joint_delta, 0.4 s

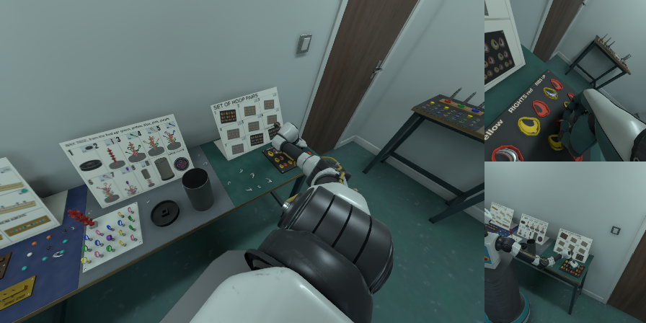R joints 2 56 60 20 -73 93, 268 -760 16, 0 0 -100, -30 -95 0, 0, tips 18 37 106, 19 53 108, 6 44 66, -10 42 59, -21 41 54. Torso joints 411. Base. Head -48 47. Camera 46 -67 663, 45 -51 -74, -75 -66 0

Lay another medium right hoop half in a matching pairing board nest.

R506493491493505497501t501503499i501496498m500500500r500500500l500500500 B500500500
